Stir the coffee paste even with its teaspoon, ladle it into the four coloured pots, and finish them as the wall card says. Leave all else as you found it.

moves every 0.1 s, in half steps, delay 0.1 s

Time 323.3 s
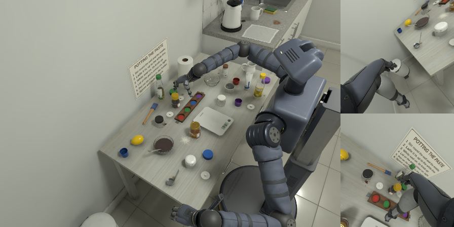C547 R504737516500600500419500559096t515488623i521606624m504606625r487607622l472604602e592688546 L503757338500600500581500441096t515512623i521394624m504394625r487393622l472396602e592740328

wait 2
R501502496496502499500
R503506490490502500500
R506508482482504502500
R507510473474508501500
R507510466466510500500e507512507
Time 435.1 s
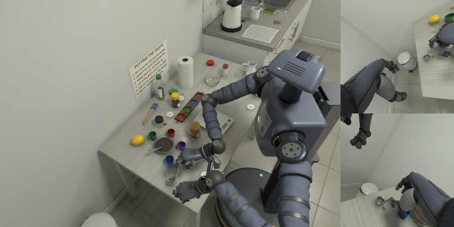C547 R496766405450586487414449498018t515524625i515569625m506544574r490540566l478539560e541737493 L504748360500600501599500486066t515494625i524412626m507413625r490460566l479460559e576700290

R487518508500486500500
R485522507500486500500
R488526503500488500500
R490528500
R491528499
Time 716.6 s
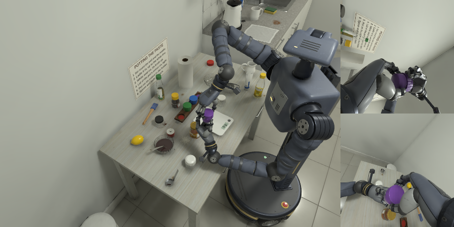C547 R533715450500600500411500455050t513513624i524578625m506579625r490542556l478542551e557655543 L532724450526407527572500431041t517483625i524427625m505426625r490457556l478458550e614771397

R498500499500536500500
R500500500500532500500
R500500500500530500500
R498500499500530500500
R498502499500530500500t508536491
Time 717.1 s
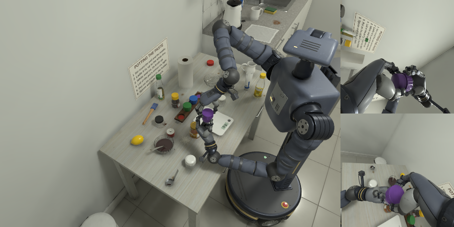C547 R533715450500600500401500484050t513513624i524578625m506578625r489543556l478542551e556650535 L532724450526407527572500431041t517483625i524427625m505426625r490457556l478458550e614771397

R498502499501530498500e502484467
R500500500501530498500 Lt497465489m501518493
R501500498500530500500
R500500500500530500500
R498502499500530500500
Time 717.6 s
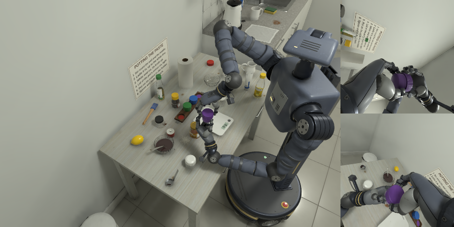C547 R533715450500600500401500510050t514513625i524578625m506578625r489543556l478542551e557647527 L532724450526407527572500431041t515483624i524427625m507426625r490457556l478458550e614771397

R498502499501532498500
R498500499501532498500
R500500500500530500500
R500500500500526500500t510537491
R500502500500520497500
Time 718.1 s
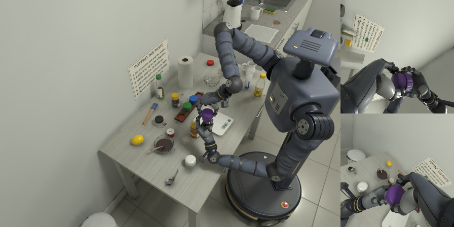C547 R533715450499600500407499536050t511513624i524577625m506579625r489543556l478542551e556646520 L532724450526407527572500431041t516483624i524427625m507425625r490457556l478458550e614771397

R500502500500516497500t512537491
R500502500500514500500
R500500500500512500500t513537490
R500500500500512500500
R500500500500512500500
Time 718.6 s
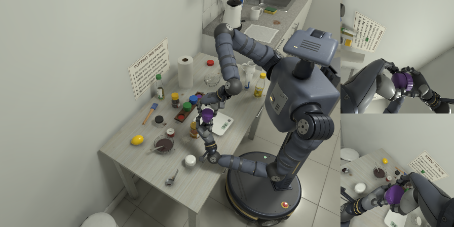C547 R532715450500600500411500546050t511513624i524577625m507579625r489543556l478542551e556646517 L532724450526407527572500430041t518482624i523427625m507426625r490457556l478458550e614771397

R500502500500512500500t515537490 Lt494466489i499518495
R500502500500512500500
R500502500500514500500
R500500500500514500500e503494485
R500500500500496500500 L500500500500500500500
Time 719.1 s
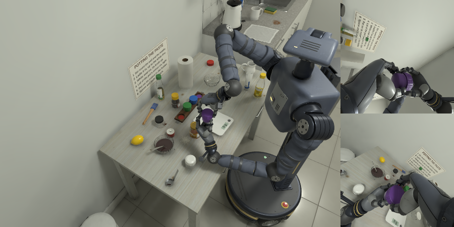C547 R532715450500600500415500553049t511514624i525577625m507579625r489543556l478542551e556646515 L532724450526407527572500430041t519482624i523427625m506426625r490457556l478458550e614771397

Rt516537489m498481494 Lt492467490
hold
hold
hold
R501500498500512500500
